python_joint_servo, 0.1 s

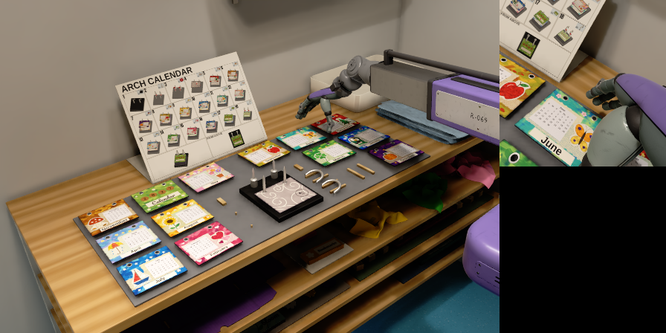R joints 17 83 221 33 -52 -29, 833 -120 76, 3 28 -96, 100 6 5, 93, tips 15 -16 118, 21 109 116, 4 111 120, -13 112 116, -28 107 94. Torso joints 687. Base. Camera -196 902 785, 69 -51 -51, -62 -78 -6
arm.servo_j([0.289, 1.444, 0.221, 0.578, -0.910, -0.502])
arm.gripper.move(0.093)
arm.move_thumb(0.015, -0.016, 0.118)
arm.move_index(0.021, 0.109, 0.116)
arm.move_middle(0.004, 0.111, 0.120)
arm.move_ring(-0.013, 0.112, 0.116)
arm.move_little(-0.028, 0.107, 0.094)
torso.move(0.687)
base.move(0.000, 0.000, 0.000)

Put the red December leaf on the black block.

arm.servo_j([0.362, 1.436, 0.251, 0.636, -0.957, -0.575])
arm.move_index(0.021, 0.110, 0.116)
arm.move_middle(0.004, 0.110, 0.120)
arm.move_ring(-0.013, 0.111, 0.116)
